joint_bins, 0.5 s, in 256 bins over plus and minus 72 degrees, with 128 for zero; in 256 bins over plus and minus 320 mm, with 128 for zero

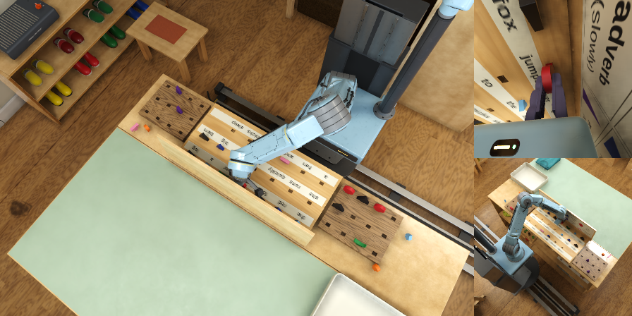R joints -17 41 -45 107 33 51 23, 559 -118 44, 12 0 -99, 99 0 12, 11. Torso joints 390. Base. Camera 863 173 1342, -27 -26 -93, -57 82 -6

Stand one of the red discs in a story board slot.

129 129 129 128 130 127 127 0 128 128 128 128
